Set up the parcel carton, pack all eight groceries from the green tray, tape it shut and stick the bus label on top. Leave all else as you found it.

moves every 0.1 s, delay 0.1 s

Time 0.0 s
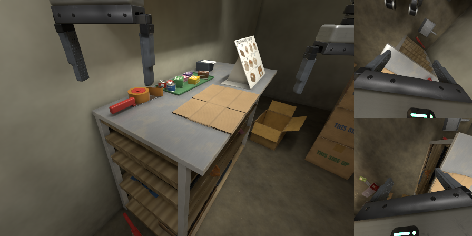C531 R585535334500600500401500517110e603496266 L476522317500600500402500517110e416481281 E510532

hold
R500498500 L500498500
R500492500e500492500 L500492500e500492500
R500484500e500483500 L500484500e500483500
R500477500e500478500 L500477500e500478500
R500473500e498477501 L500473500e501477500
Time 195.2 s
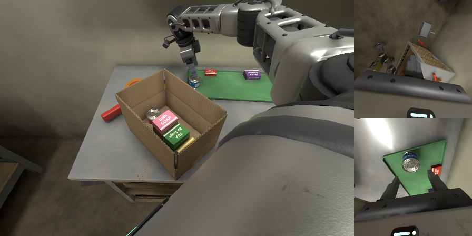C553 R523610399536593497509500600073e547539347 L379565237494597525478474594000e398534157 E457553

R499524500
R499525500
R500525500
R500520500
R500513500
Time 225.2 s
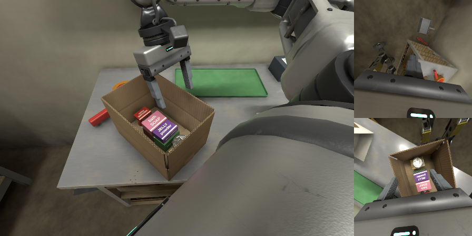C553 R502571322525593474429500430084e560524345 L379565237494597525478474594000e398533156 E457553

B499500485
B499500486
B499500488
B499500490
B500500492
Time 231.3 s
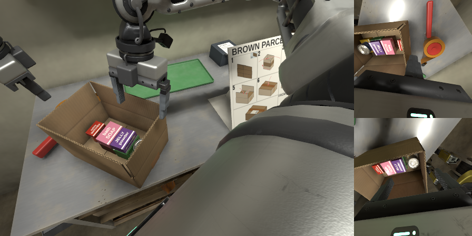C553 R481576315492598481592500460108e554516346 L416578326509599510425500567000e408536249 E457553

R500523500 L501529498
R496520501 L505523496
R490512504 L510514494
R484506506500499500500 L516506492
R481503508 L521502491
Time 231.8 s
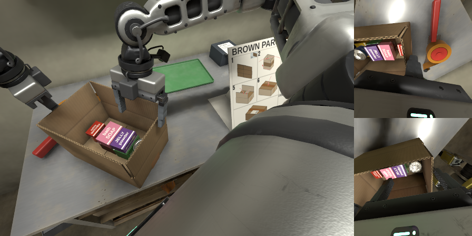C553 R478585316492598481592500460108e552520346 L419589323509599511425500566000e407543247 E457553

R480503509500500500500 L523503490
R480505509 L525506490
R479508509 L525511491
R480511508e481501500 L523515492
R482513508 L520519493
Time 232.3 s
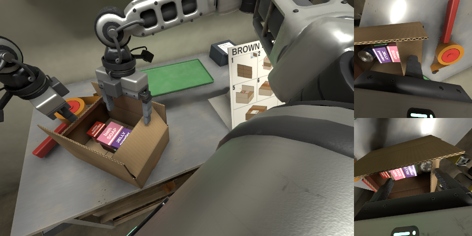C553 R468589320493598480592499461109e542521347 L430592318508599511424499565000e406547244 E457553

R484515507 L516521494
R486518506 L512523496
R489520505 L508523498
R492521504 L505516500
R494521503
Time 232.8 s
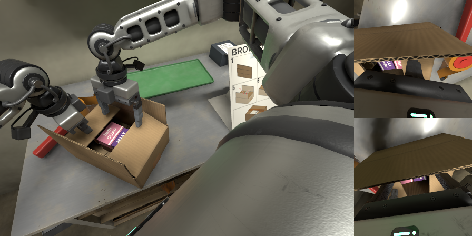C553 R461598323493598481592499461109e534525347 L436603316508599511425499566000e407553242 E457553

R496517502
R498511501 L501500500
R500506501 L503492499500501500500
L504482499501503500500
L504475499502504500500
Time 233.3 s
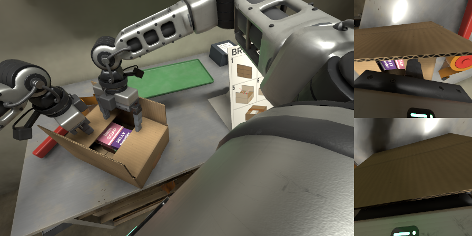C553 R459604324492598481592500461108e531528347 L437601316509599511426499567000e407553243 E457553

L504473499502504501500
L505472499502504501500
L506470498502505500500
L507466494503508501500
L507464492505511502500
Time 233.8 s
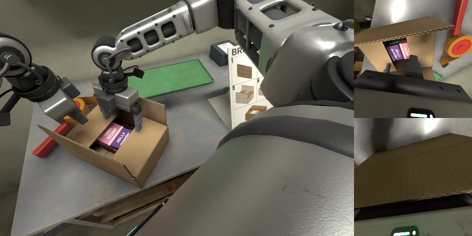C553 R459604324492598481592500461108e531528347 L440586315509599514432495573000e405547243 E457553

L505476489505513502500
L501491488505513502500
L500498488506513502500
L500500487506513502500
L500501487505513503500
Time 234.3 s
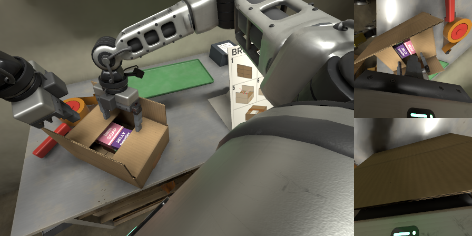C553 R459604324492598481592500461108e531528347 L442577308509597523452484586000e400544238 E457553

L499501487505513503500
L499501487506513502500
L500502486506513502500
L500502486506513502500
L500502486505513502500
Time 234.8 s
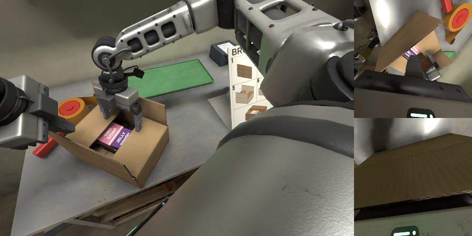C553 R459604324492598481592500461108e531528347 L442577301511594531476472593000e395546228 E457553

L500501487505513502500
L500502487506513502500
L500506487506512502500
L500510489505511502500
L500513489504511502500
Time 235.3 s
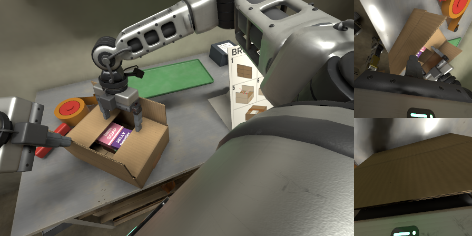C553 R459604324492598481592500461108e531528347 L442579293515591539499461592000e392548217 E457553

L500514490504510502500
L501518495503507501500
L503521502502504501500
L505514512
L508504518
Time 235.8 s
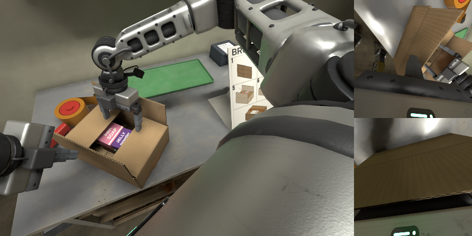C553 R459604324492598481592500461108e531528347 L443588291518589541513456589000e392553210 E457553

L508501521
L509503522
R500502500 L509507523
L510512522
L509517519
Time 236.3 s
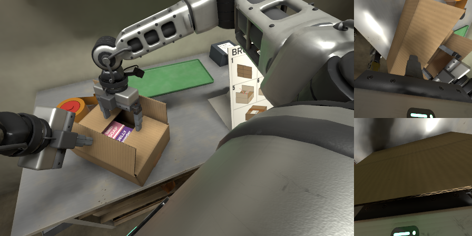C553 R459604324492598481592500461108e531528347 L447591302518589541513457589000e395555221 E457553

L507520516
L505521512
L504520508
L502518504
L501516502
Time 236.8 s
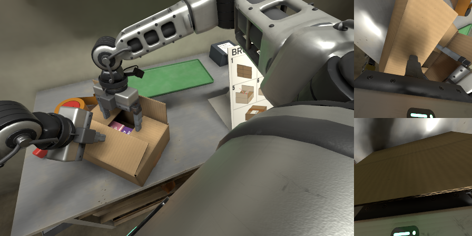C553 R459604324492598481592500461108e531528347 L450599308518589542513456589000e400560226 E457553

hold
hold
L500505499
hold
hold
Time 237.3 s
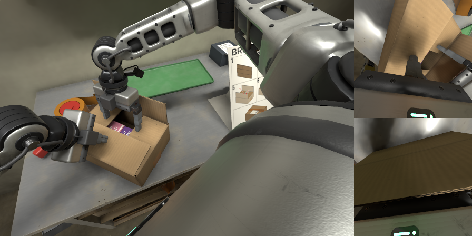C553 R459604324492598481592500461108e531528347 L450602309518589542513455588000e400561226 E457553

hold
R501492500
R501481501
R501474502
R501472502500501500500
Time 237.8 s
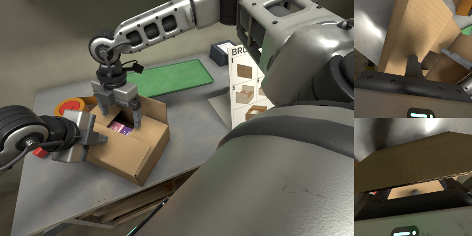C553 R459599324492598481592500461108e532527347 L450602309518589542513455588000e401561226 E457553

R501471502
R501471503500499500460
R499468506501494500460
R496468508502489501464
R494479508502485501500
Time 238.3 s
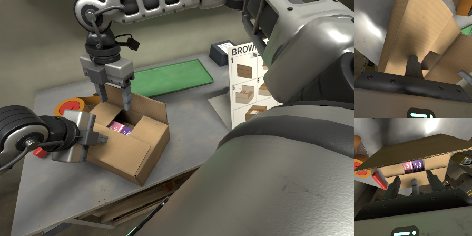C553 R459582327492598482594501466058e535520347 L450602309518589542513455588000e400561226 E457553

R493493508503483501500
R492499508503483502500
R492500508503483502500
R493499509503483502500e490496498
R493499509504482502500e492495498
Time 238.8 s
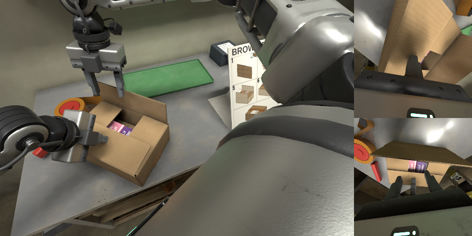C553 R456578331494599485600505497058e531518346 L450602309518589542513455588000e400561226 E457553

R492499508504482502500e493501499
R492500508503483502500e492502499
R492501509503483501500
R492500509504482502500
R492500508504482502500
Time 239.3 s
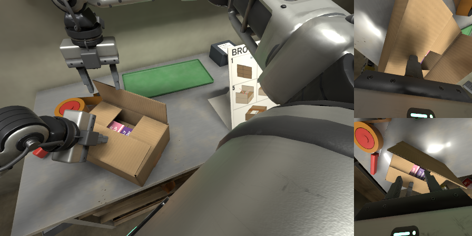C553 R451578335496599490595507531058e526518345 L450602309518589542513455588000e401561226 E457553

R492499508504482502500
R492499508503482502500
R492500508503483502500
R492500509504483502500
R492500509504482502500
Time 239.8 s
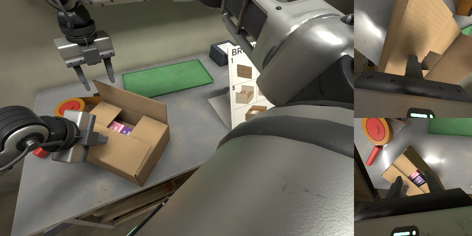C553 R447578340494600495579508561058e522518344 L450602309518589542513455588000e401561226 E457553

R492500508503483501500
R492501508503483501500
R492502508503483502500
R492504508503483502500
R493515507503485502500
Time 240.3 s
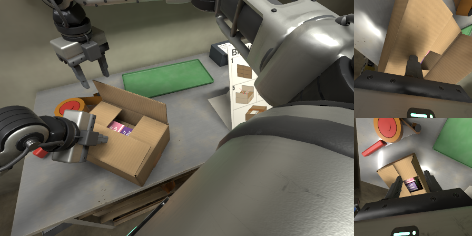C553 R443578344492600498554505584058e519519344 L450602309518589542513455588000e401561226 E457553

R493526505503488502500
R495524499502493501500
R495514493
R494505488
R494502486500500500500
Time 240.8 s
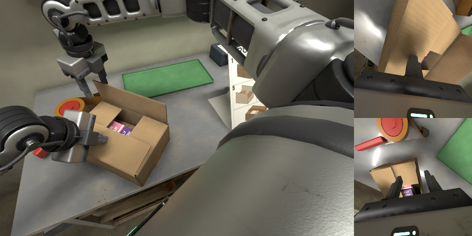C553 R439587344491600501541503591058e517524343 L450602309518589542513455589000e401561226 E457553

R494502486
R494503486
R493506485
R493508484
R493511484
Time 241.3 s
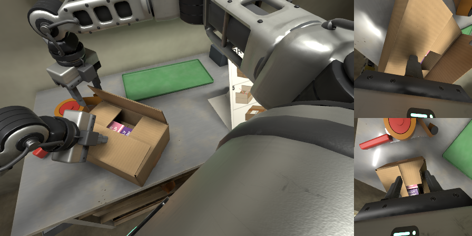C553 R436588337491600502541502591059e513524342 L450602309518589542513455589000e400561226 E457553

R493513485 L500503499499500499500
R494515487
R495516489
R496518490
R497519492
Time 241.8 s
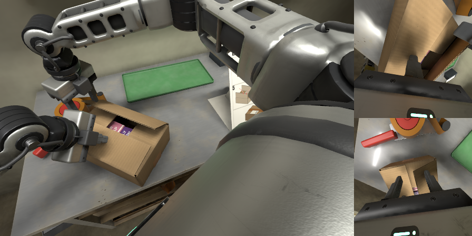C553 R433594330491600502541502591058e509526340 L450602309518589542513455589000e400561226 E457553

R498521494
R498522496
R499520498
R500516501e498503499
R501510502e500501500
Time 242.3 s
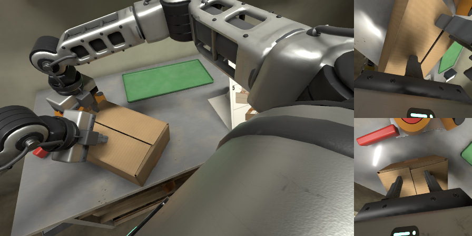C553 R432602327491600501541503591058e507531339 L450602309518589542513455588000e400561226 E457553

hold
hold
hold
L500494499
L499485498
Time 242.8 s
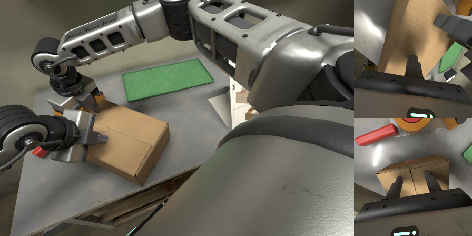C553 R432603327490600501541503591057e506530339 L450601309518589542513455589000e400561226 E457553

L495474493500497500500e492486496
L489469485501492499500e488485487
L475473475502482497500e484490470
L460483471503473495500e483496456
L449494482501469494500
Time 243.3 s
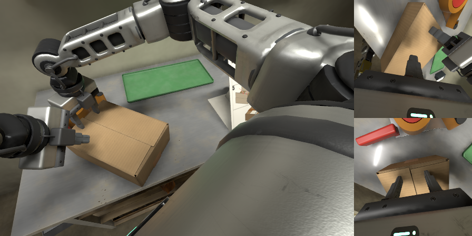C553 R432603327490600500541504591057e506530339 L442589300512587547494453588000e395556220 E457553

L443504498498468492540
L442512515496469489540
L445519525494471487540
L450526532492473485515
L455531534492475483500
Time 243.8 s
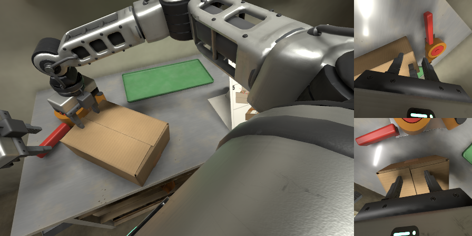C553 R432603327490600501541504591057e506530339 L412593304502589545438466571054e393557210 E457553

L462535533494476482500
L467536530495478482500
L477532522497482485500
L486524514499487489500
R501505502 L493514508500493494500
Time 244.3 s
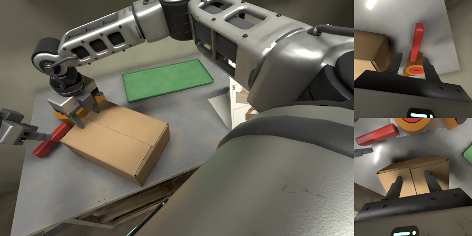C553 R432603327490600500541504591057e506530339 L395611318515591538409497542054e400561226 E457553

L498505504
hold
L500501500
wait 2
L500501501
hold
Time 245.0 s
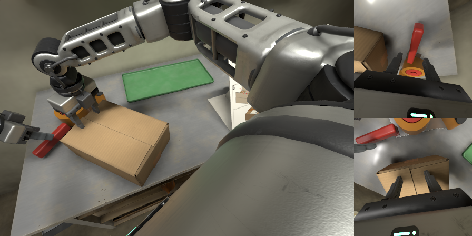C553 R432603327490600500541504591057e506530339 L394613320516590539408500539054e402562228 E457553

L499501501
L499501501
hold
hold
L502504505
L505508510
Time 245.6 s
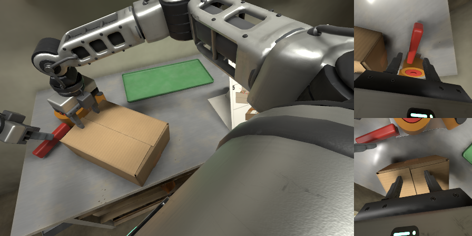C553 R432603327490600501541503591057e506530339 L394613320516590539408500539054e402562228 E457553

L507514516500499500500
L508518520
L508518519499499500500
L506517514
L503516510
